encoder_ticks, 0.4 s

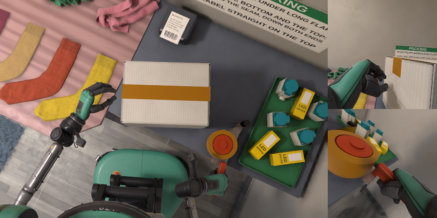R joints -45 13 -8 121 -41 -84 111, 166 -334 2, 8 -12 -99, 5 -99 12, 0, tips 38 74 95, 18 34 92, 6 30 76, -8 25 74, -18 27 82. L joints -14 27 -19 106 -42 11 101, 431 72 156, 42 -77 -48, -82 -9 -57, 12, tips 15 -33 124, 21 -60 126, 4 -60 125, -13 -61 122, -27 -63 110. Torso joints 394. Base. Camera 269 -131 1199, 12 2 -99, 8 -100 -1
1542,2199,1953,3426,1583,1098,3314,0,38,74,95,18,34,92,6,30,76,-8,25,74,-18,27,82,1886,2350,1828,3250,1576,2172,3202,12,15,-33,124,21,-60,126,4,-60,125,-13,-61,122,-27,-63,110,394,0,0,2048

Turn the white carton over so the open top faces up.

1533,2199,1951,3427,1570,1110,3334,0,35,88,79,18,32,90,5,31,74,-9,26,71,-16,26,80,1883,2352,1829,3253,1577,2172,3201,12,15,-33,124,21,-60,125,4,-60,125,-13,-61,122,-27,-63,110,395,0,0,2048
